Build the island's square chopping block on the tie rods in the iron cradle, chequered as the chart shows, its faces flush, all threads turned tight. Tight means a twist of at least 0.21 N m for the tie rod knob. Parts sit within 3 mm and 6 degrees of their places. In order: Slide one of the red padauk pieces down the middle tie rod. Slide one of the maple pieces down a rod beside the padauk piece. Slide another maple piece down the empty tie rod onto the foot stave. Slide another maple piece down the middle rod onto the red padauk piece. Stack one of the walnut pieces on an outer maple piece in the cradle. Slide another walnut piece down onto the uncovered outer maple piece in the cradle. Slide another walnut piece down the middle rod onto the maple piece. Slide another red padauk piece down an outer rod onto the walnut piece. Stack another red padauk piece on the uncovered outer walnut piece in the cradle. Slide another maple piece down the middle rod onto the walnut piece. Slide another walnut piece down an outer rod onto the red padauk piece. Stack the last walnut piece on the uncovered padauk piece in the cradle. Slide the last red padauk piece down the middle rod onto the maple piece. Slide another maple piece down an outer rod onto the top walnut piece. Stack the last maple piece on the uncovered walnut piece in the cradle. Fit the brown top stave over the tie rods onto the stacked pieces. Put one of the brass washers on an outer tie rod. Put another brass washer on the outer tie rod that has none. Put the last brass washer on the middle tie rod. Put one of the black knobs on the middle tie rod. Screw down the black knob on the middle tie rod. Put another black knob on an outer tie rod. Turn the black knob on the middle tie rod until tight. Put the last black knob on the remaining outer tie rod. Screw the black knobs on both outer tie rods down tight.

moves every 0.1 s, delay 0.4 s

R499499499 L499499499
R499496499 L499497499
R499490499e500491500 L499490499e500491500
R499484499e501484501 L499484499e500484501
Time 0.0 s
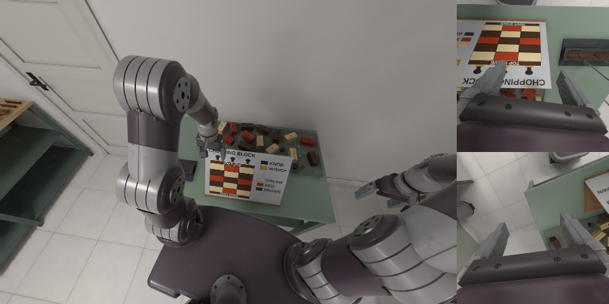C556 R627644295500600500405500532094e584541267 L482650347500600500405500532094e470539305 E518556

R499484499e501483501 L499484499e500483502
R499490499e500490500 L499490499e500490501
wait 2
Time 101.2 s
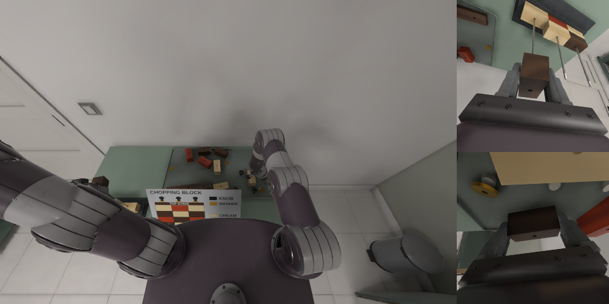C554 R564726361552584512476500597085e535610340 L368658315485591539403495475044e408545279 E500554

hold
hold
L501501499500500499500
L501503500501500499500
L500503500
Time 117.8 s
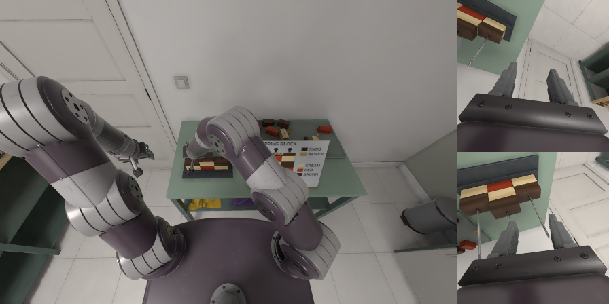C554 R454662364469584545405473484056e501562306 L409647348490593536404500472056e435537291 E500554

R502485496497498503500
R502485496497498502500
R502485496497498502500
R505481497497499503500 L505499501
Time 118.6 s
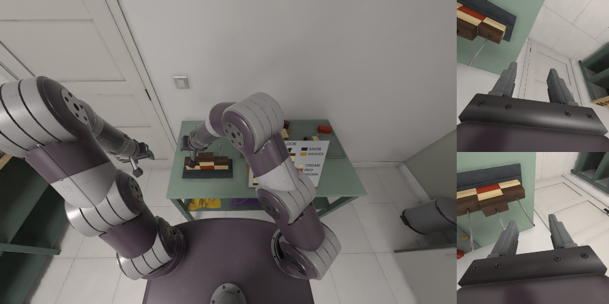C554 R453649362457582537410461480056e510552303 L409647348489593536404500472056e435537291 E500554

R563481520494514496500 L562502533497502498500
R564489523495517494500 L562502531
R564495525496518493500 L562501529500499501500
R565499525496519493500 L562500527502498502500
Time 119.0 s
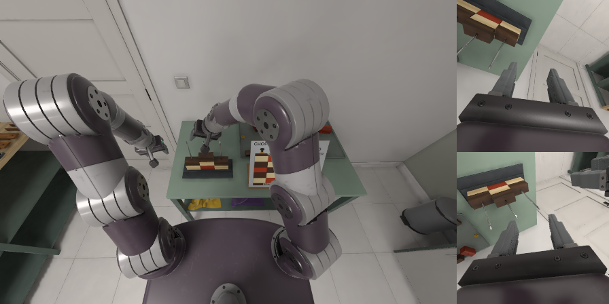C554 R467633363454583531411456488056e523543299 L423649357494594533403503474056e440539297 E500554

R567503524496520493500 L557499523504498503500
R568507522496521493500 L549498519505498503500
R566511519496521494500 L536498512504499502500
R566514517496521494500 L523498507503499500500
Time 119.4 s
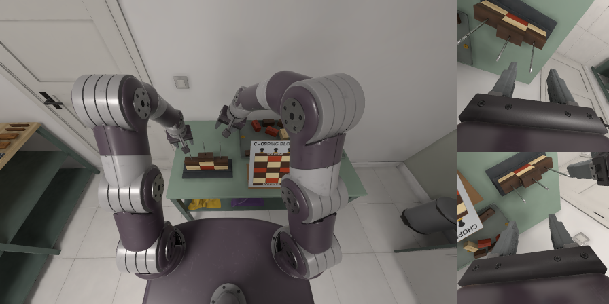C554 R498628374470589534408463516056e532540298 L452650372494595530403502474056e451543306 E500554

R565517514496520493500 L510498503
R565520511496520493500 L502499500501500500500
R564523506495520494500
R564525503494520494500
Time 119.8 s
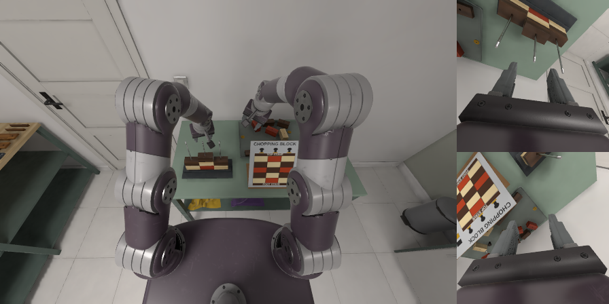C554 R527631384488593533415473545056e539542304 L471650379489593535404499471056e463547310 E500554

R564527499494520494500
R561529496494519494500
R554528493494517495500
R544524491495514496500
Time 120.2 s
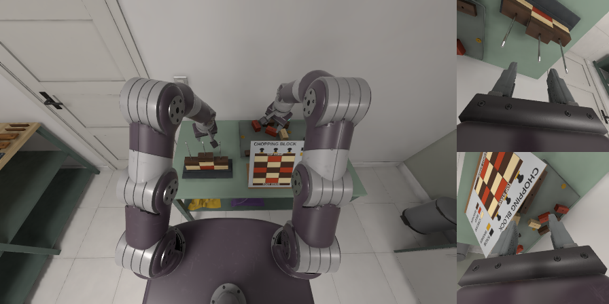C554 R556641388505596526431484571056e548548312 L473650379489593536404500471056e465548310 E500554

R532517492497510496500
R520511495498507497500
R508505497
hold
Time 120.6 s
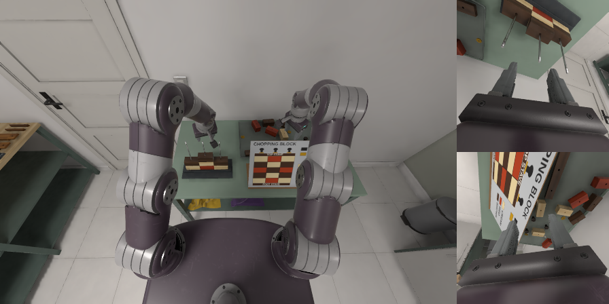C554 R580653386517598514452496587056e557558320 L472650379489593536404500471056e464548310 E500554

hold
hold
hold
hold
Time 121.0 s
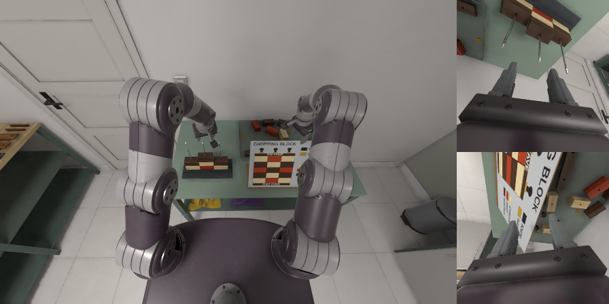C554 R588657384520597509459500591056e561562323 L472650379489593536404500471056e464548310 E500554

R498499499 L498500499
L497500499
R498498499
hold
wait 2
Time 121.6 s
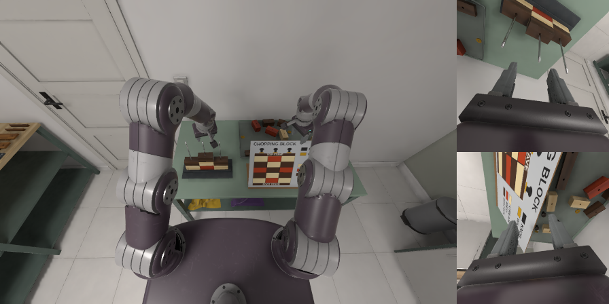C554 R588657384521597509459500591056e561562323 L472650379489593536404500471056e464548310 E500554

B503497500
B509492500
B516486500
B522480500
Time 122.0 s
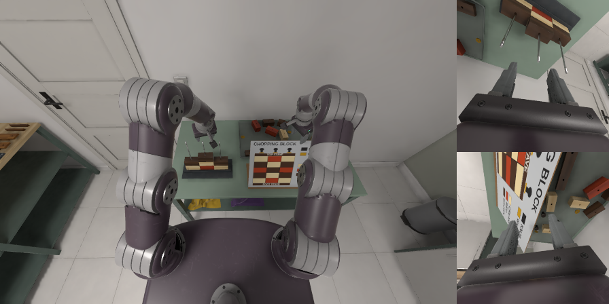C554 R588657384521597509459500591056e561562323 L472650379489593536404500471056e464548310 E500554

B527474500
B532470500
B538466501
B542462501
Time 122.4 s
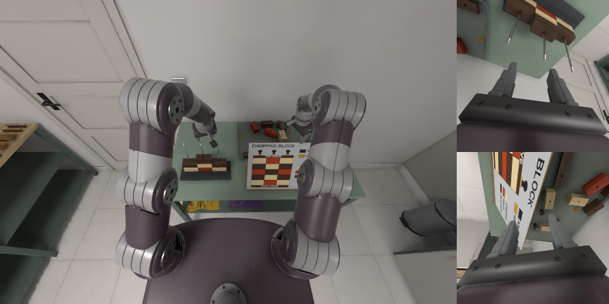C554 R588657385521597510459500591056e561563324 L472650380489593536404500471056e464548311 E500554

B545458500
B547456500
L501499498 B550454501
B551453501
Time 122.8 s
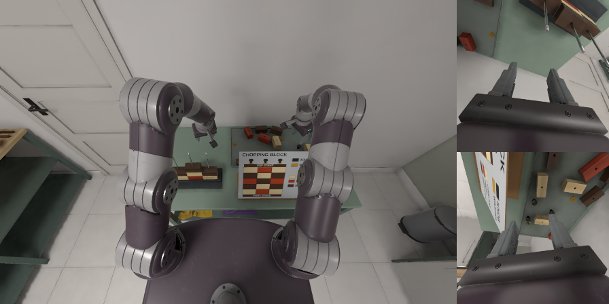C554 R588657385521597510459500591056e559563322 L472650380489593536404500471056e462548309 E500554

B551453500
B550454500
B549455500
B547457501
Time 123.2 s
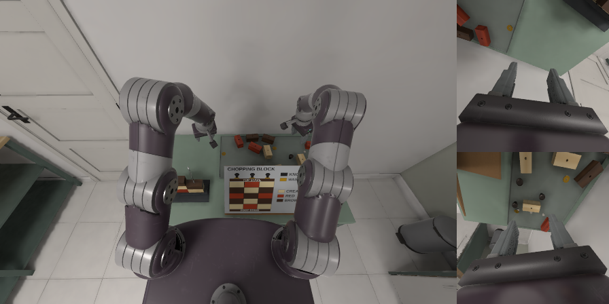C554 R588657384521597509459500591056e561562323 L472650380489593536404500471056e464548310 E500554

B544459501
B540463500
B536467500
B531472500
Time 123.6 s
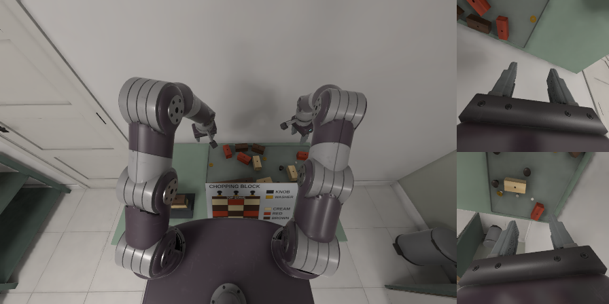C554 R587657384521597509459500591056e561562323 L472650379489593536404500471056e464548310 E500554

B525477500
B519483500
B513488500
B507494500
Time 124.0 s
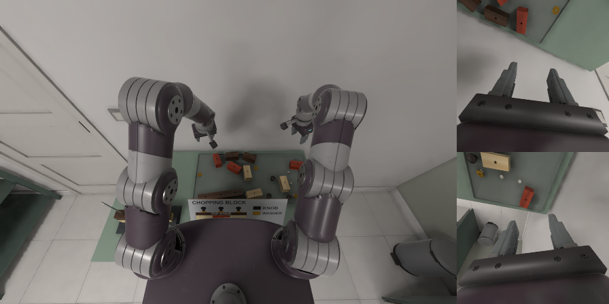C554 R587657384520597509459500591056e558562320 L471650379489593536404500471056e462548307 E500554

hold
hold
hold
hold
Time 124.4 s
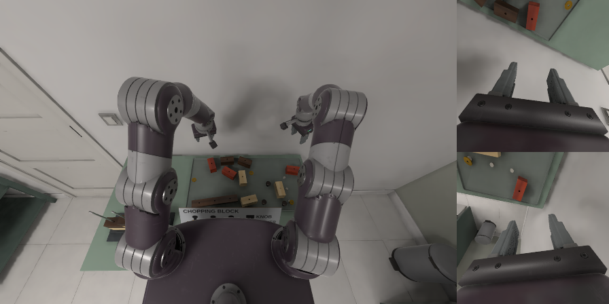C554 R587657384521597509459500591056e560562321 L471650379489593536404500471056e463548308 E500554

hold
hold
hold
hold
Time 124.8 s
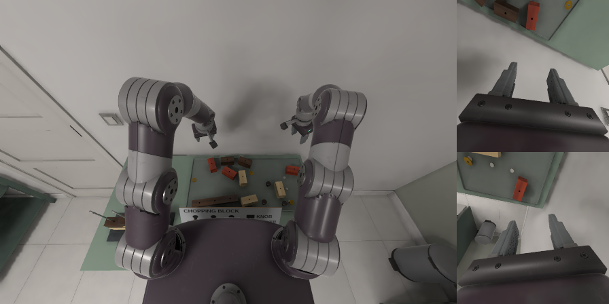C554 R588657384521597509459500591056e561562323 L472650379489593536404500471056e465548310 E500554

hold
hold
hold
hold
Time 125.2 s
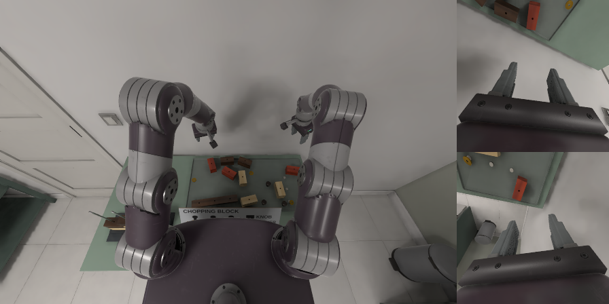C554 R587657384521597509459500591056e561562323 L472650379489593536404500471056e464548310 E500554

hold
R501518497499505500500 L498516501500500501500
R502538495499510501500 L496535504500499503500
R504555494499514501500 L496550507500499504500
R505563493499518500500 L498558507501500503500
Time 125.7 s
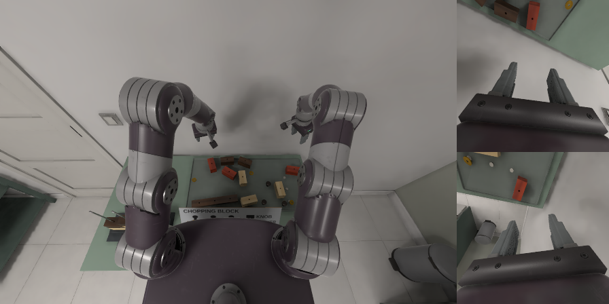C554 R588657384521597509459500591056e561562323 L472650379489593536404500471056e464548310 E500554

R505567490500522499500 L502561504
R504565488501524499500 L505561501502501500500
R503558487502522499500 L507561498502502499500
R503550488502518499500 L508559495501502497500
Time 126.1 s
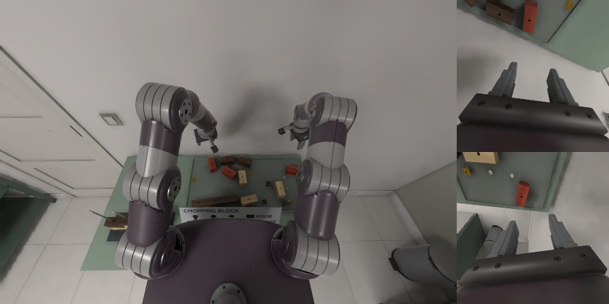C554 R589668384520598506469501595056e563572329 L471660381486592535405497470056e467556319 E500554

R502537491502512499500 L507554493500501496500
R500524494501507499500 L506547493500500496500e504542509
R499511497 L504535495e503531507
R499502499501501500500 L502522496
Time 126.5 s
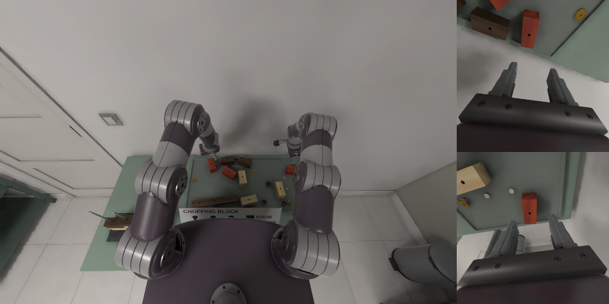C554 R591697379522598498501502600056e565592335 L472688382484592536404495471056e471576329 E500554

L501510498
hold
hold
hold
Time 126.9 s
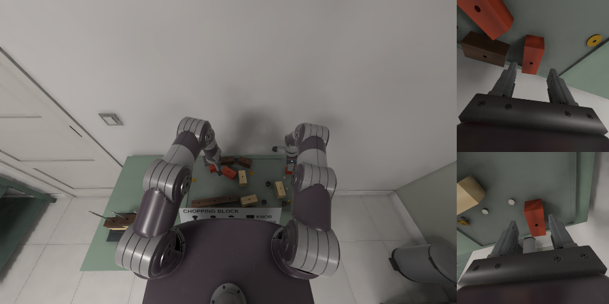C554 R592712376522597495518501598056e566602337 L475711380488593535404499472056e473593333 E500554

R502508500 L499510498500500499500
R504518501500499500500 L500520497
R503524500 L500525497
R501525499 L500525499
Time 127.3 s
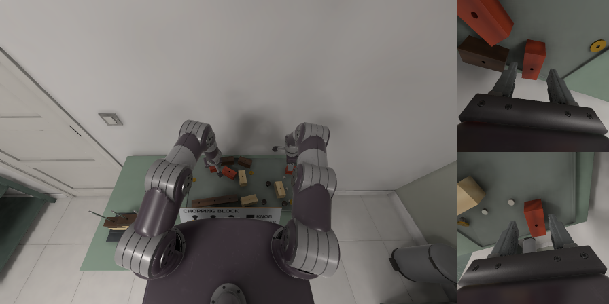C554 R592712377522597496518500598056e566602337 L476714380489593536404499472056e473596334 E500554

R499519499 L499519499
R498511499 L499511498
L499504498
hold
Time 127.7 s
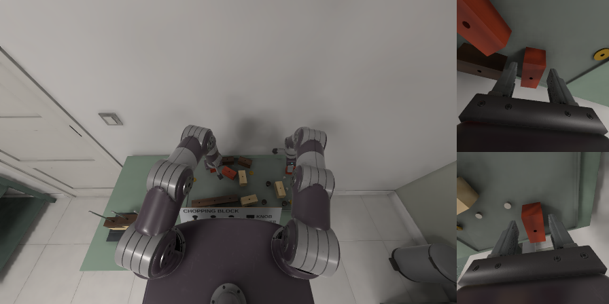C554 R593717377522597496517500598056e567609337 L476720380489593536404500472056e473603334 E500554

hold
R500499499500500500460 L499499499500500500460
R500499499500500500460 L499500499500500500460
R499499499500500500460 L499500499500500500460
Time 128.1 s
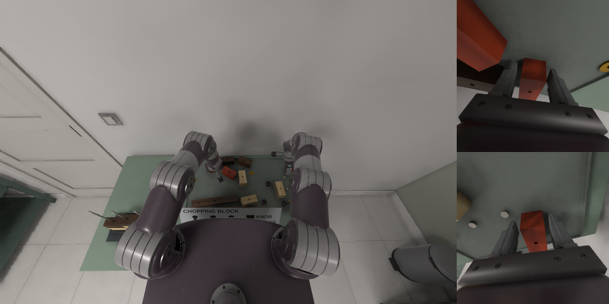C554 R593725377522597496517500598056e567615337 L476728379489593536404500472056e473609334 E500554

R499499499500500500490
R499499499500500500490
R499499499500500500490
hold
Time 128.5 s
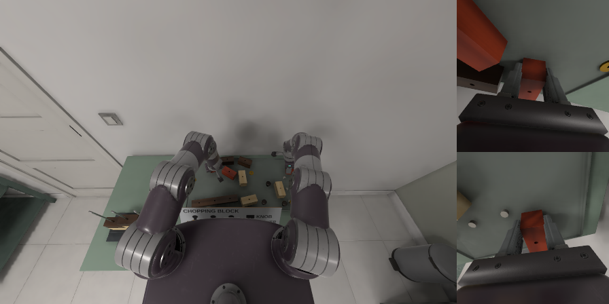C554 R593725377522598496517500598039e567616337 L476728380489593536404500472040e473609334 E500554

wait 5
R499480499 L499480498
R497460498 L498461498
R487451495498497501500 L491450495499502499500
R473451490496493502500 L483448490497503497500
R459453486494489503500 L474446485496506495500
